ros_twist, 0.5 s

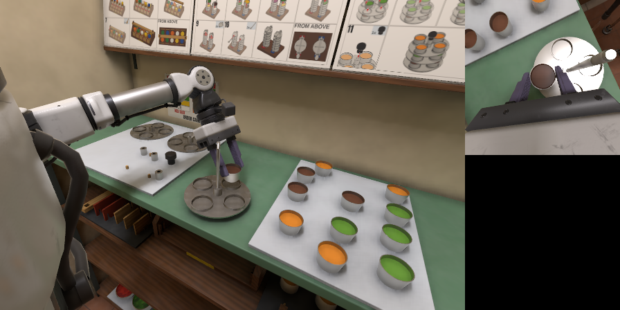R 701 106 68, -11 -52 -85, -98 20 0, 49. Camera 274 -114 364, 78 40 -48, 48 -88 5

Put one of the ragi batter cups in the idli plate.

twist: {linear: {x: -0.002, y: 0.000, z: -0.022}, angular: {x: 0.00, y: 0.00, z: -0.02}}
gripper: {position: 0.040}
